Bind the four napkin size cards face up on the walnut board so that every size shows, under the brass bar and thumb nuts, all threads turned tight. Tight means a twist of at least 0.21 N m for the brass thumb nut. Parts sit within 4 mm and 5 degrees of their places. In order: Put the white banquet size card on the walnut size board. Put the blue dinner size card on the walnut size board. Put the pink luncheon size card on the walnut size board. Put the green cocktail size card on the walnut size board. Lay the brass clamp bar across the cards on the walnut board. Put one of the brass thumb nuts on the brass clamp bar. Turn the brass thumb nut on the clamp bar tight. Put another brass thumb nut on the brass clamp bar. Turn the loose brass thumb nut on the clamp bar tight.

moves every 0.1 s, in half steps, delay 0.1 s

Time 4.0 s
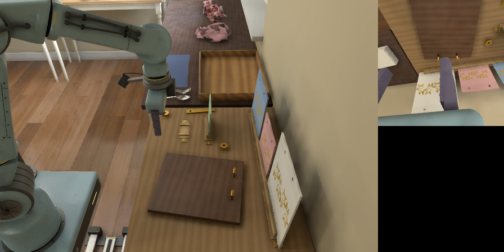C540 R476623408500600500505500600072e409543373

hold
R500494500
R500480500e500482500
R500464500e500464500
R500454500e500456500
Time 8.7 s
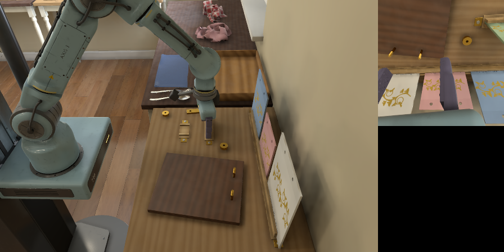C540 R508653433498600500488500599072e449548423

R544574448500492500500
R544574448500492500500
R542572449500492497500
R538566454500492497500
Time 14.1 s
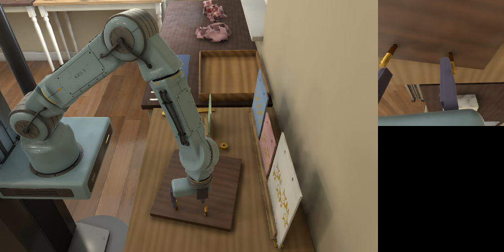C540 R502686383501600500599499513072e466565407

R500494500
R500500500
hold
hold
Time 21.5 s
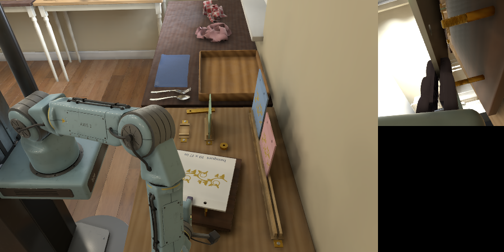C540 R495683382525514596496599487004e473604370

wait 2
R501502499
R503506497501498501500
R501508496
R500508497
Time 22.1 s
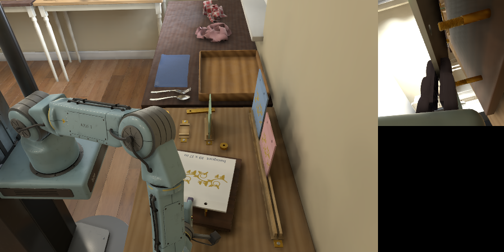C540 R495684382524514596496599487004e474605370

R501508499
R503508500
R500512500
R499518501
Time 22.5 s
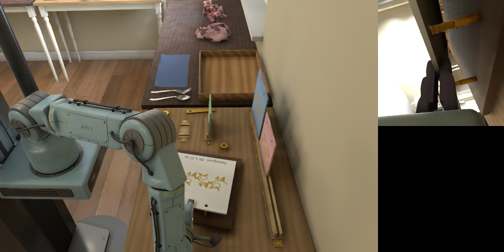C540 R495686382524514596496599487004e474607370

R500522500
R500520500
R500518500
R500518500
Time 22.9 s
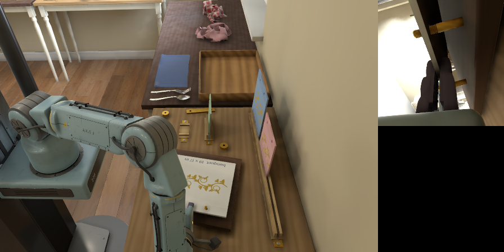C540 R495690382524513596496599488004e474611369

R501512501
hold
hold
hold
R500502500496500502519
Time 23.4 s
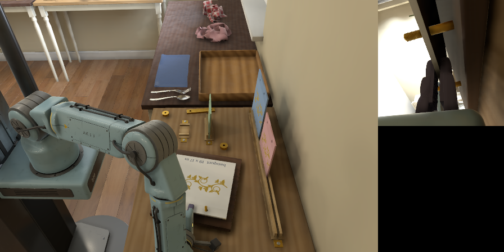C540 R495692382524512596497599489004e474613368

hold
hold
R500500500
R499500499
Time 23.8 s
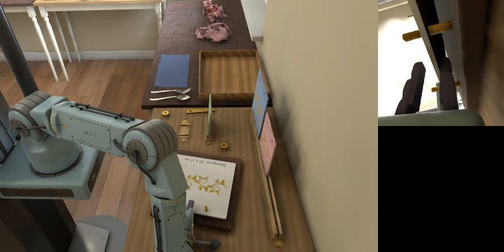C540 R495692382524513596496599488025e475613369

R498504493493500502500
R495506485486500503500
R495508479483500503500
R495506476482500505500
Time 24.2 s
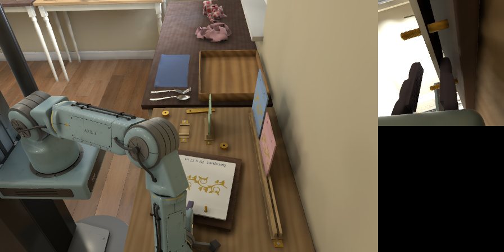C540 R495693380524519595495598482025e475612370

R495498476478500506500
R494486478475500506500
R495466482471500508500
R500448489468498508500
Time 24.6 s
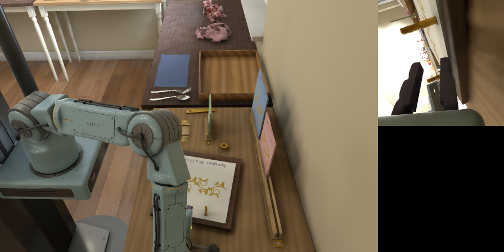C540 R493692375523535591491594466025e477608375

R516446518472488498500
R535454547478480488500
R549460565484476482500
R552460571485472481500e505462585
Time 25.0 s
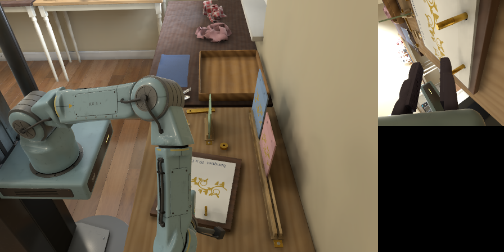C540 R497682378517553583495585447025e479595391

R550460572485472481500e501466583
R553460572485472478500e497466579
R553460572485474478500
R556460572487474479500
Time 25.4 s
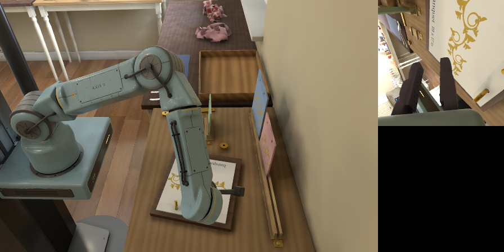C540 R508673394509560579520577439025e480587409

R555462573487472479500
R553464572485472478500
R555466573485474478500
R555468573484474479500
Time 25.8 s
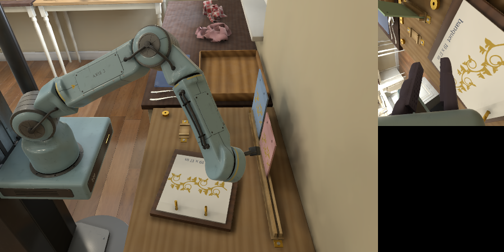C540 R520664410504568574545565438025e477582424

R553468572484474479500
R552468573485476478500
R553466575485476478500e486498556
R553464575484474476500e489502553
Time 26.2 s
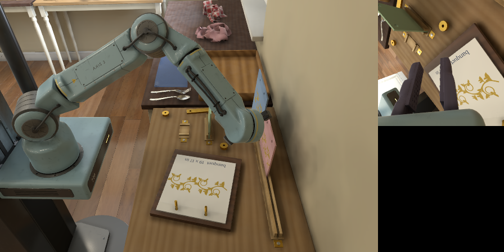C540 R532657426502576565566548442025e474579436

R553462575484474476500e489502547
R552462573485476478500
R550464575485476478500
R550468575485476475500
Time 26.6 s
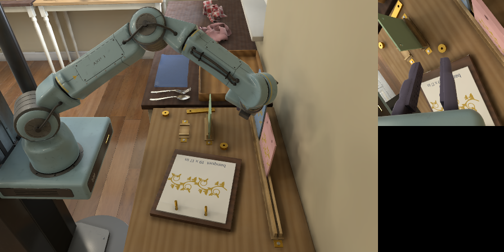C540 R543649443504582556583529452025e472580447

R549474573485476475500
R549480573484476476500
R549488576484476476500
R546498576484476476500
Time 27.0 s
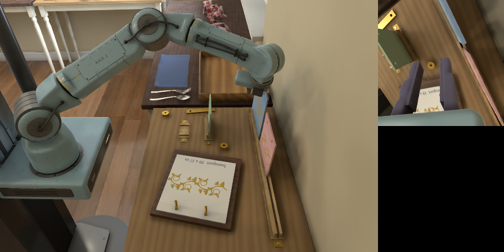C540 R556643461510588546595505469025e472585454

R545508572485478475500
R540514565488480478500
R530512550491484483500
R521510530493490490500
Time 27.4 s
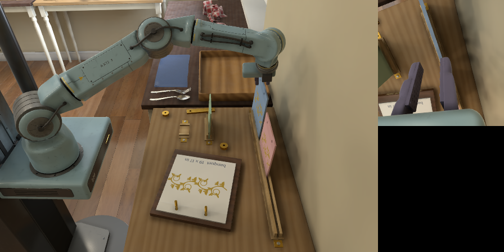C540 R565644477518590539598487486025e474594458

R510504512497496494500
hold
hold
R500500500
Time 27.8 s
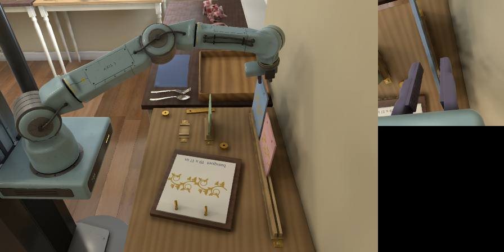C540 R567645480520590538598483489025e475596458

hold
R500504500
R499512499499500501500
R499526499500498503500
R497538497500498506500e506526503
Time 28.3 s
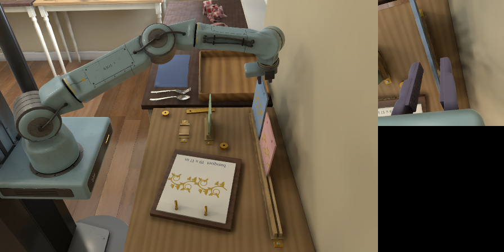C540 R566646479520591538598483489025e475596458

R490538496500498508500
R477526501500494514500
R470512502500494514475
R475508501500494514500
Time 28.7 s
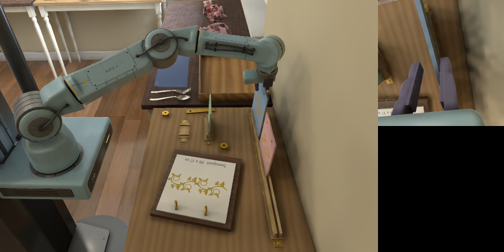C540 R564653479513591538599490492025e476600458

R482504502500496511500
hold
hold
hold
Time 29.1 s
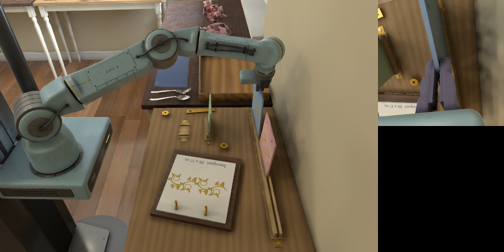C540 R560654479505592539600497494004e476600458

hold
hold
R500494500
R497484500500500497500
R494468500
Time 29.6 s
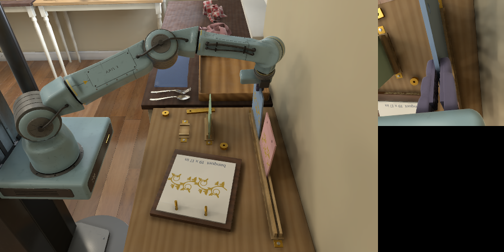C540 R560653479505592539600497494004e476599458

R493456502500500497500
R484458485507508504500
R465468461520520516500
R451480441529528525500
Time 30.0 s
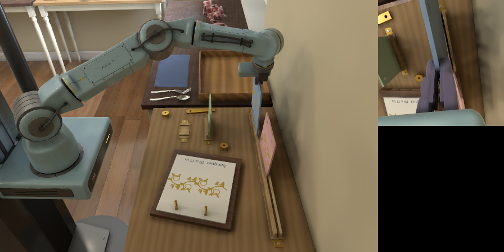C540 R557645477505590542599499490004e473593458

R447488431532532527500
R447496425532534527500e491456469
R448504421532534527500
R451516415531534526500
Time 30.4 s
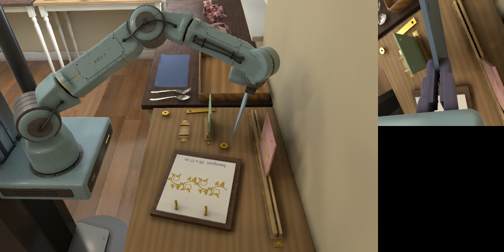C540 R545643462501578562592523468004e470581453

R453524412529534525500
R456530412528534523500
R459532415528532520500
R456536415529534522500e518504440
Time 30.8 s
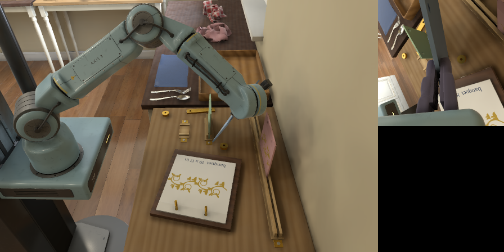C540 R535648443507564577576547454004e471576442

R455536416529534522500e518510440
R452538419530536520500
R451538421532536522500
R447538425532534522500
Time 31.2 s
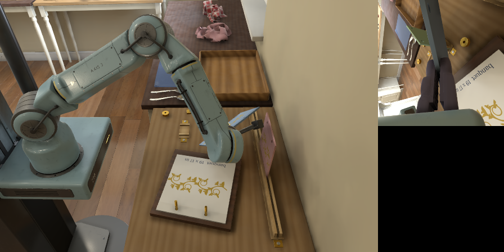C540 R524657423522545587550571451004e475578424

R444540428532534522500
R441542428530532520500
R441542428529530519500
R438544428528530520500
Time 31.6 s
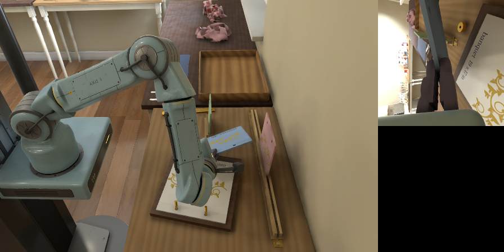C540 R511666407538529588526588460004e477584405

R440544430528528520500
R440544430526526519500
R441542428525526518500e490546408
R446538435520524516500
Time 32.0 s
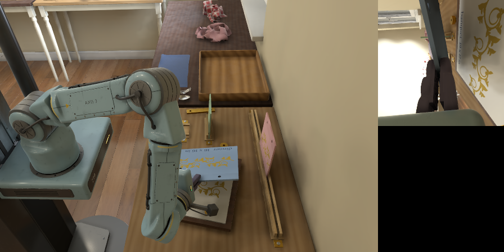C540 R500675393551520584507596473004e477591389

R454534443517520514500
R468526461513514510500
R484520482
R496514496501500501500
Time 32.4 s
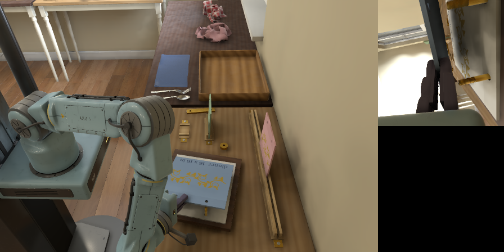C540 R491681382560515578496599485004e474599373

hold
hold
hold
R501504499
R501506499
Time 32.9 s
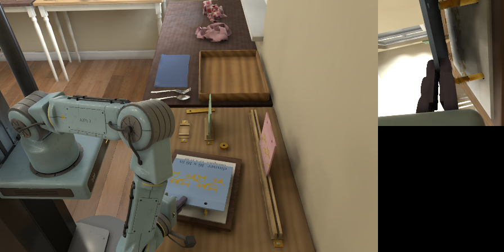C540 R491683382560515579495599485004e473601372

R500508500501500499500
R501506501
R500508500
R500510500
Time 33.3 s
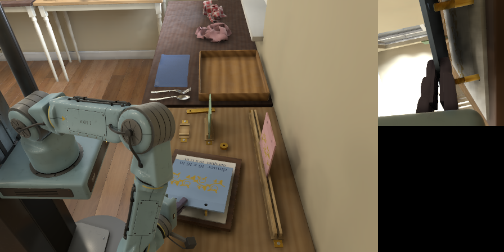C540 R491684382560514579496599485004e474603371

R500514500
R500516500
R499520501
R500522503
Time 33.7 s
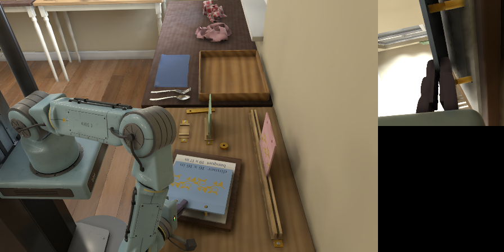C540 R491687382560514579496599485004e474605371

R501522501
R500518500
R500512500
hold
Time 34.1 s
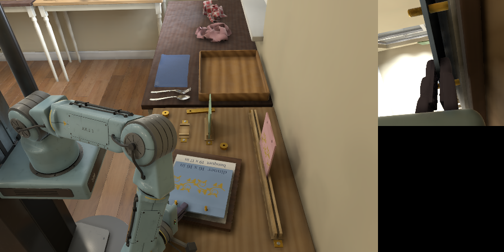C540 R491691382560512579497599487005e474609369

hold
hold
R499502501496500502519
hold
hold
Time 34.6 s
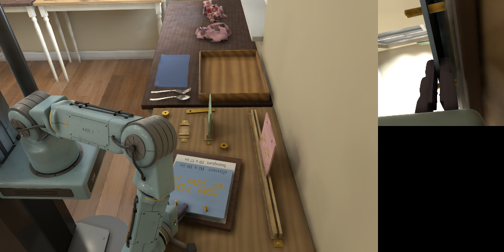C540 R491692382560512579497599487006e474610369

hold
hold
hold
R501500496496500502500
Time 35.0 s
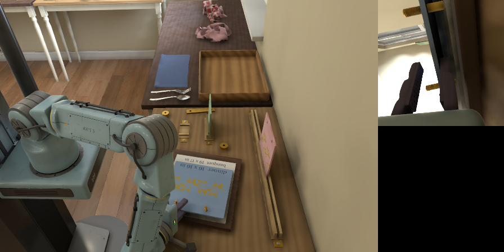C540 R491692382560514579496599486025e475610370

R498500487492500503500
R495500482486500503500
R495502476482500505500
R495498476479500505500
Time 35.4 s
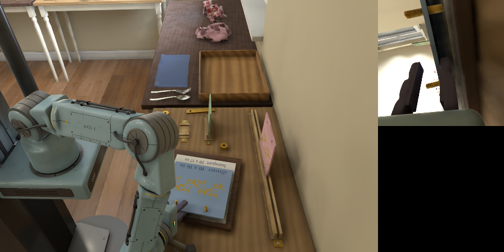C540 R491692380560520578494598479025e475608372

R494490478476500505500
R492476479473500508500
R497462483468500508500
R508456494468494505500e517450582
